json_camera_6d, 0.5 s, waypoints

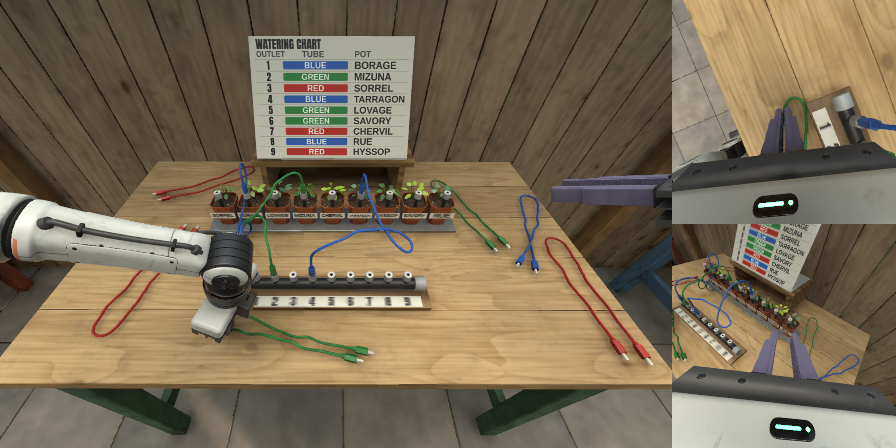R 380 -55 460, -45 -10 89, 84 -39 38, 24. L -224 208 569, -30 61 73, 25 -69 68, 4. Base. Head 0 45. Camera 574, 0 -70 -71
{"right": {"position": [0.380, -0.055, 0.460], "rotation": [-0.303, -0.917, -0.261, 0.841, -0.386, 0.378], "gripper": 0.024}, "left": {"position": [-0.224, 0.208, 0.569], "rotation": [-0.921, -0.385, -0.056, 0.246, -0.689, 0.682], "gripper": 0.004}, "base": [0.000, 0.000, 0.000], "head": [0.001, 0.792]}

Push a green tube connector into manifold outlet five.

{"right": {"position": [0.380, -0.056, 0.460], "rotation": [-0.303, -0.916, -0.261, 0.842, -0.386, 0.378], "gripper": 0.024}, "left": {"position": [-0.223, 0.207, 0.569], "rotation": [-0.922, -0.384, -0.057, 0.245, -0.689, 0.682], "gripper": 0.019}, "base": [0.000, 0.000, 0.000], "head": [0.001, 0.792]}
